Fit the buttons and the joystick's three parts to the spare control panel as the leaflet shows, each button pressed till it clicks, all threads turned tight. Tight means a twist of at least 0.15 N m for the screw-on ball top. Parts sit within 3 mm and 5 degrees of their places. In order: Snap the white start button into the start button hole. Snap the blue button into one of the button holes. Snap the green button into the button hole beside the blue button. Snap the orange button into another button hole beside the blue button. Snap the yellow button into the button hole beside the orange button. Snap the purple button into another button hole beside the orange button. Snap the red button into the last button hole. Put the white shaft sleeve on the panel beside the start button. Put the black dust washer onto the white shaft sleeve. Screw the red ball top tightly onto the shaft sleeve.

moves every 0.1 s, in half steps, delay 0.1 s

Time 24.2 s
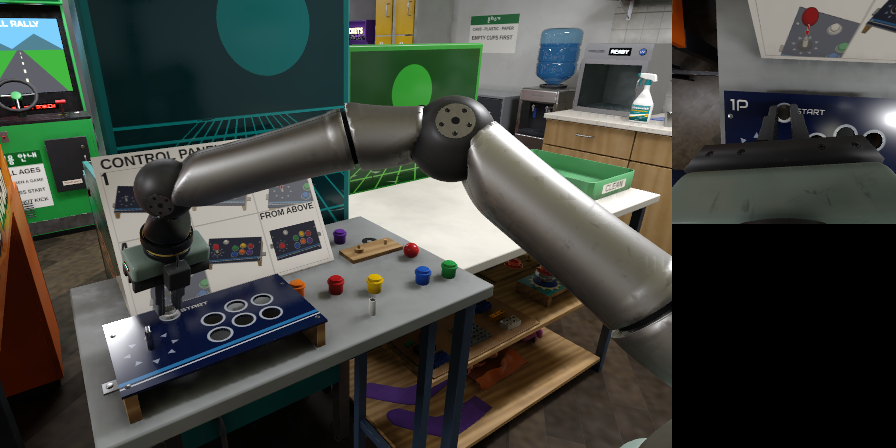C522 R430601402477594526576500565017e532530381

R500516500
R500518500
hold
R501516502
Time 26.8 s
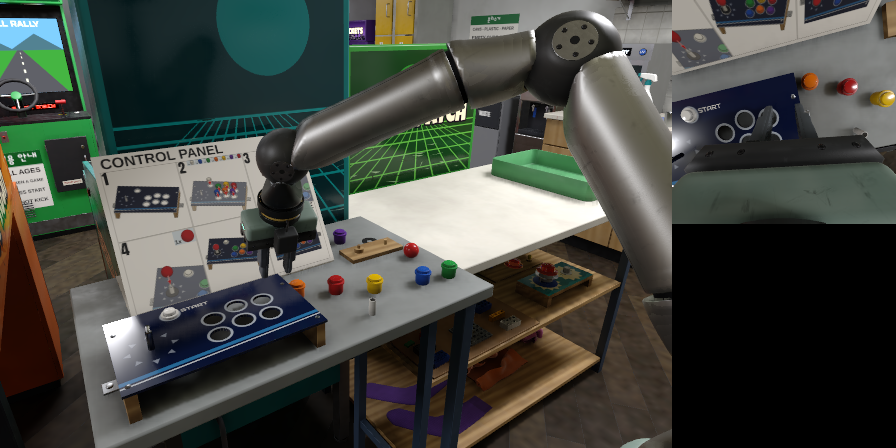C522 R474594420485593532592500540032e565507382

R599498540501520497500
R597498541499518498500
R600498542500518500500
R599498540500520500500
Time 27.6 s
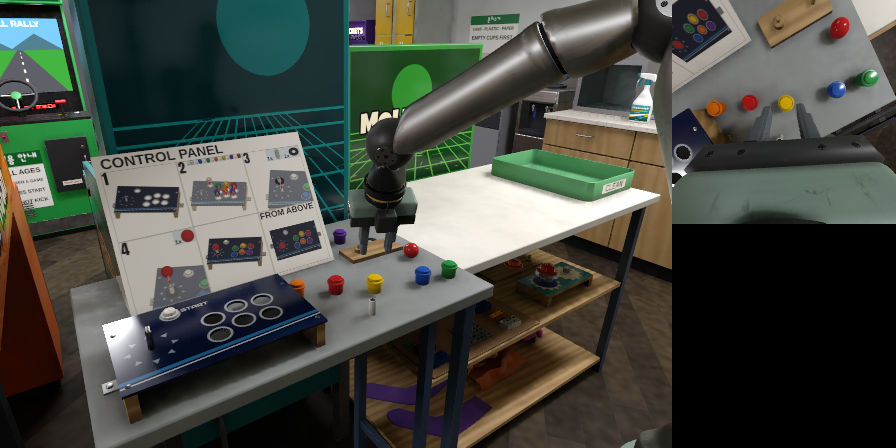C522 R518593439495593536599501512038e587496372

R587510536499520498500
R571518531502516499500
R551528521502508499500
R529534511
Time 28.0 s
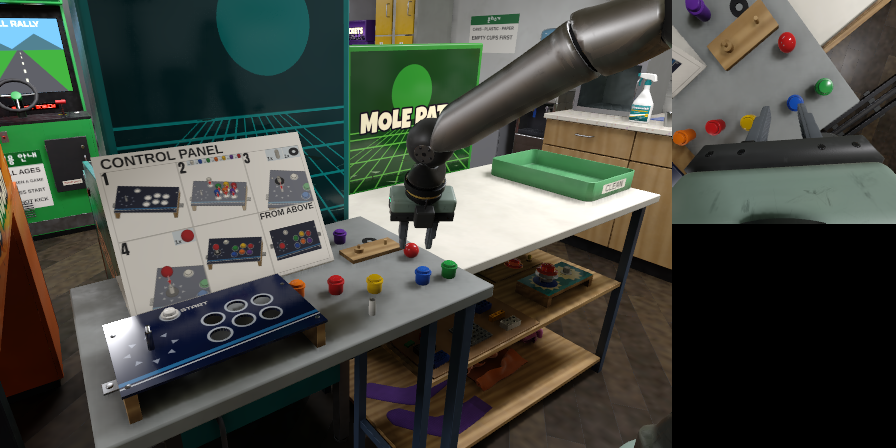C522 R538596447501593536600500497038e592495371

R512530505
R500522500
R500514500
R500506500
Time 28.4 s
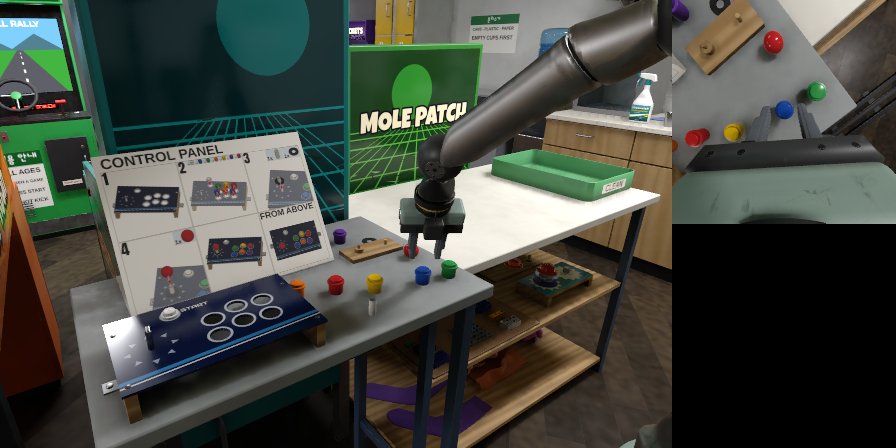C522 R541602448501593536600500497038e592496373

R500502500
R500502500
hold
hold
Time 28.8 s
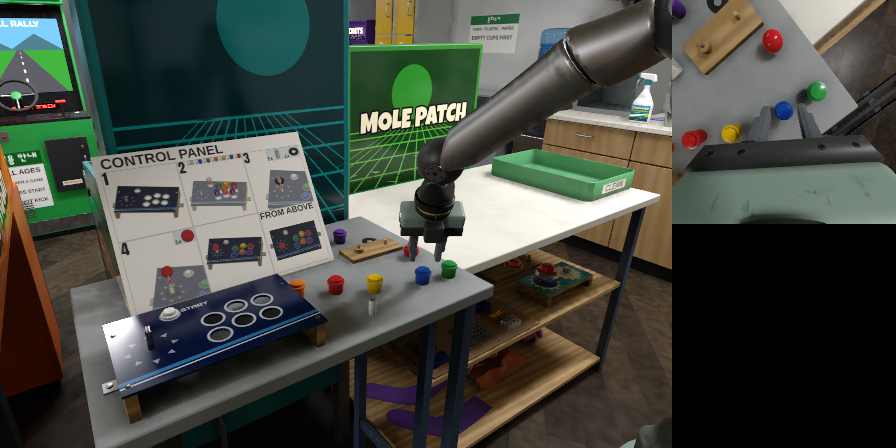C522 R541603448501593536600500497038e592497374

hold
R498510501
R499522503
R499526503
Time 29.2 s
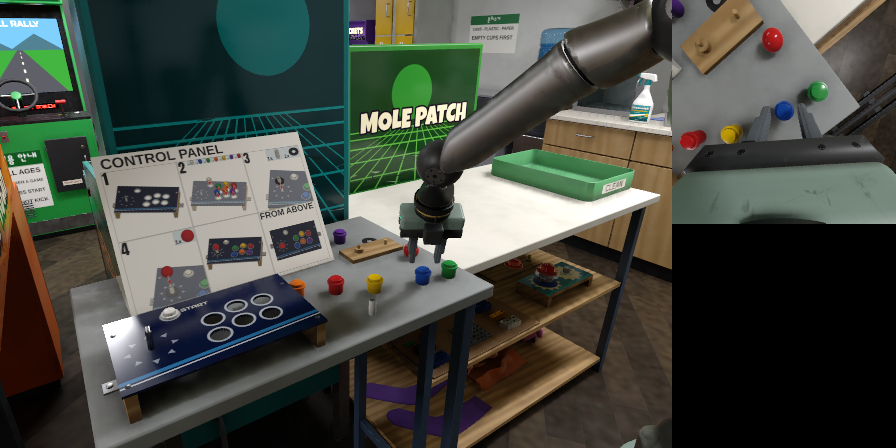C522 R541604448501593536600500497038e592497374

R500524500
R500514500
R500504500
hold
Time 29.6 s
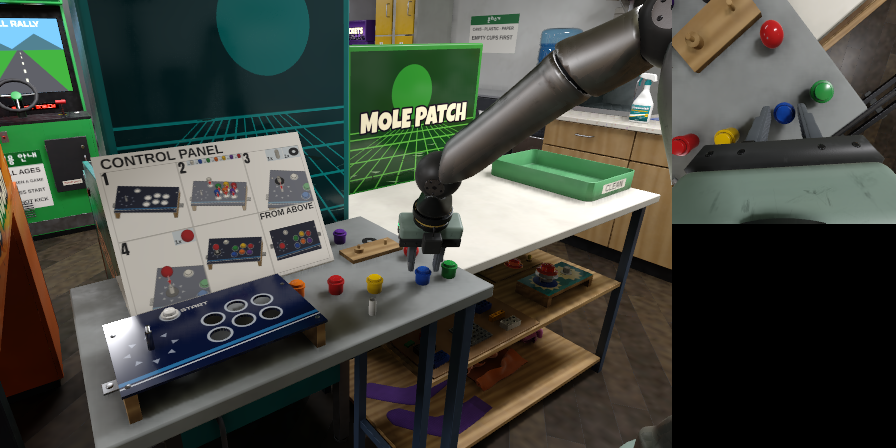C522 R541608449501593536600500497038e591498377

R500500500500500500462
hold
hold
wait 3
R500486500
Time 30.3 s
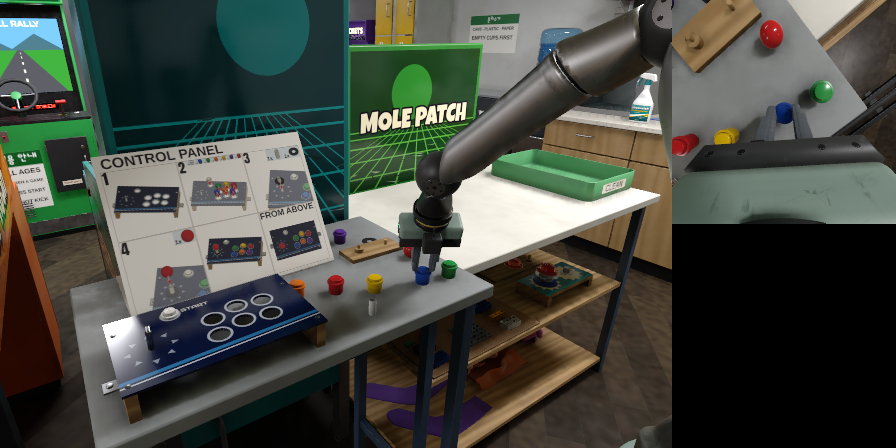C522 R541608449501593536600500497023e591498377

R497468499
R488444491
R473426481500498500500
R448430465500490500500
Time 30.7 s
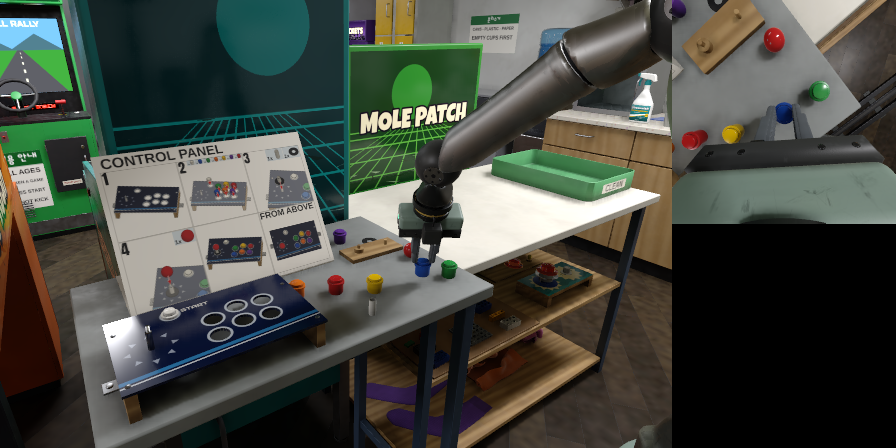C522 R539599447501593537600500497023e592495371

R427448452500480500500
R413468444500474500500
R410484439500474500500e483500498
R407494438498476501500
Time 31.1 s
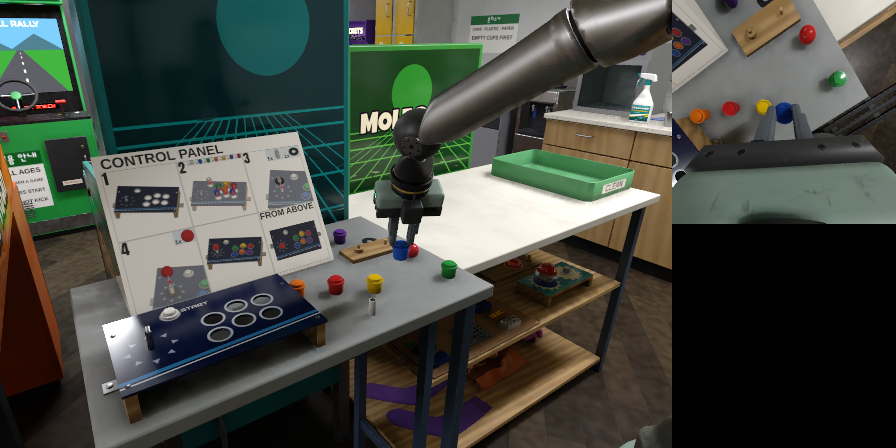C522 R525589438497593537599500510023e589493366

R407498438498478501500
R406498436500478500500
R407496438500476500500
R408496440500476500500
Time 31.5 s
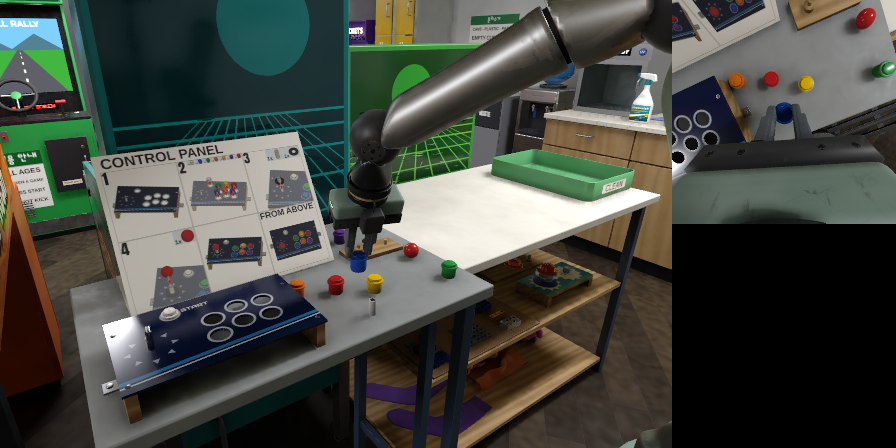C522 R504588424490593535596500527023e583494368

R407498438500478500500
R408498435500478500500
R408496435498476501500
R407496438499476503500
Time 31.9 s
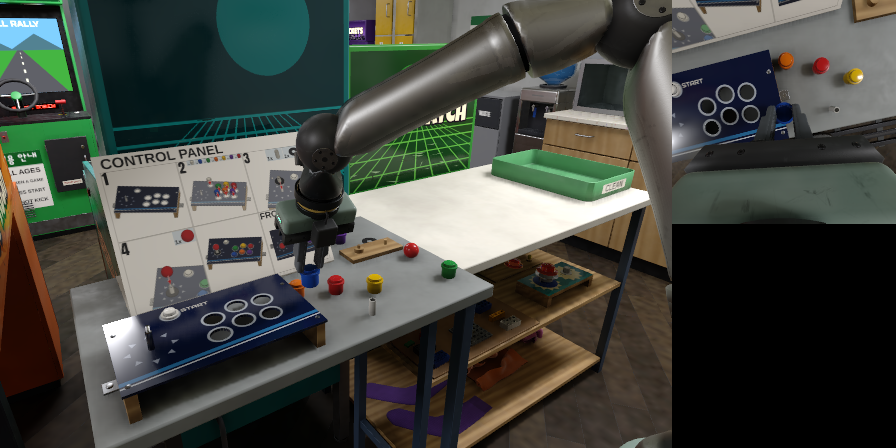C522 R481587408484593532589499546023e571499372

R408500440501476502500
R414502441500474500500
R424504447500474500500e453532518
R440512458501484502500
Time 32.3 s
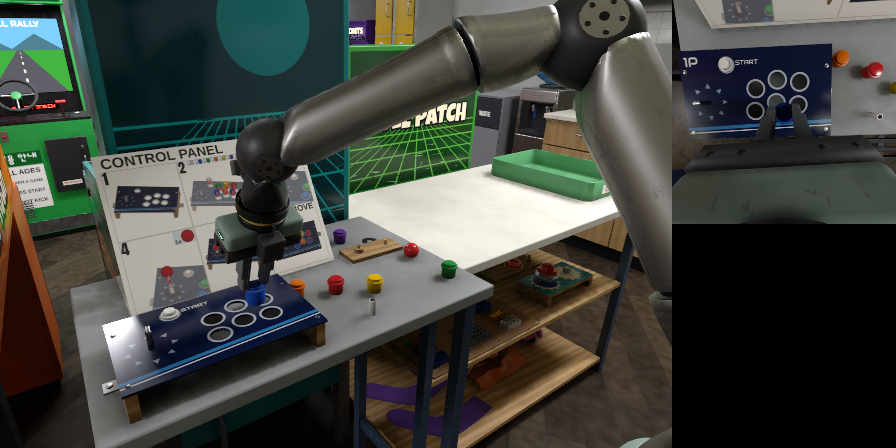C522 R463587396479593529580500560023e561503375

R455522470
R474524483
R493524495
R502516499
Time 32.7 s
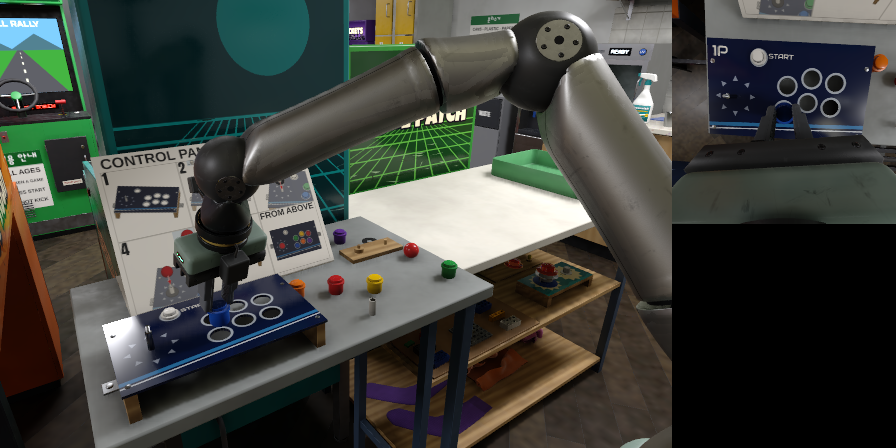C522 R453591389476593528575500566023e553508376

R503510501
hold
R501502502
R500502500
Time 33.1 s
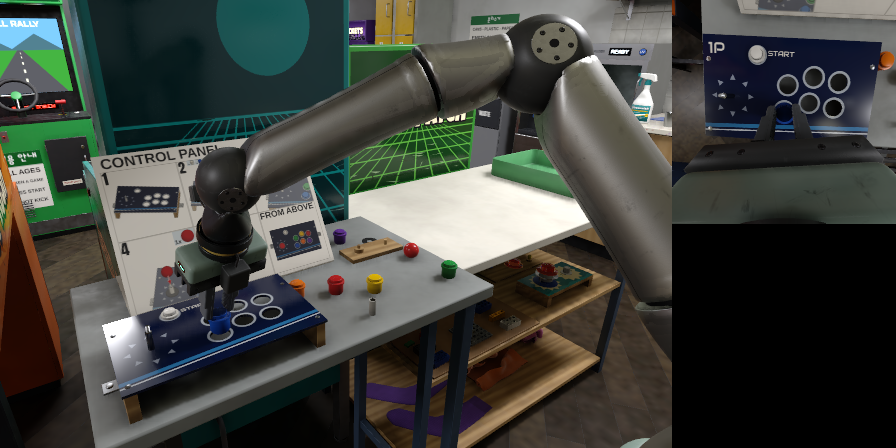C522 R453594389476593528575500566023e553509376

hold
hold
hold
R497504499
R497508499
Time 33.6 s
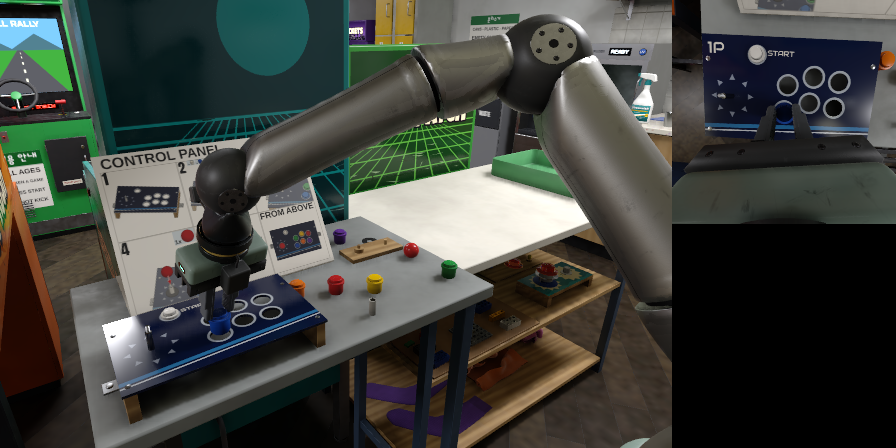C522 R453594389476593528575500566023e553509376

R497512499
R500512500
R500516500
R500520500
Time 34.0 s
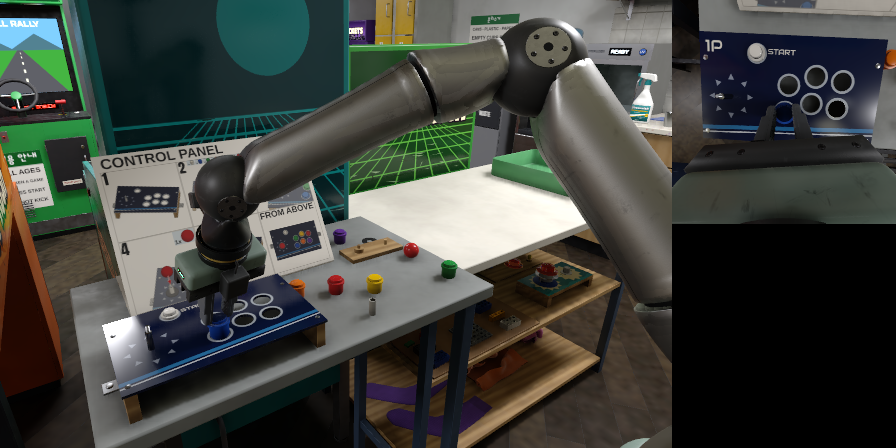C522 R453597389476593528575500566023e552510377

R500522500
R500522500
R500518500
R500514500
